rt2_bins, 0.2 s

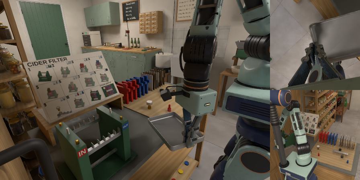R 137 349 156, 0 0 -100, 89 -45 0, 2. Base. Camera -2 723 486, 65 -66 -38, -72 -69 -4

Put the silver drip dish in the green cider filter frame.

0 114 163 118 129 128 152 255 128 128 128
